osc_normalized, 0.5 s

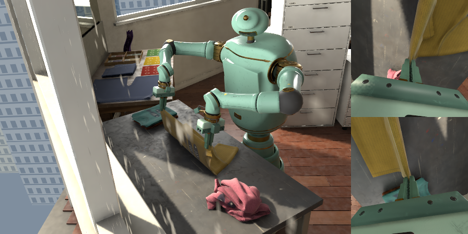R 483 -231 951, 20 1 -98, 98 0 20, 4. L 483 212 950, 19 1 -98, -98 0 -19, 4. Base. Camera 1072 1137 1676, -39 -80 -47, -88 47 -8

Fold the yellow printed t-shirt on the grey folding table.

[0.000, 0.000, 0.000, 0.000, 0.000, 0.000, 0.93, 0.000, 0.000, 0.000, 0.000, 0.000, 0.000, 0.98, 0.000, 0.000, 0.000]
